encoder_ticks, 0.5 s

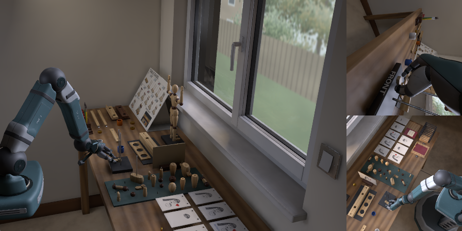R joints -45 35 128 -40 -60, 459 371 36, 73 -1 -69, 2 100 1, 16, tips 15 25 124, 15 69 126, 6 43 74. Torso joints 560. Base. Camera 342 -1376 1004, 21 90 -39, 98 -21 4
1533,2451,3503,1589,1366,16,15,25,124,15,69,126,6,43,74,560,0,0,2048

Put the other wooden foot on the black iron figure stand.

1539,2447,3512,1584,1366,17,15,25,124,15,70,125,6,43,74,560,0,0,2048
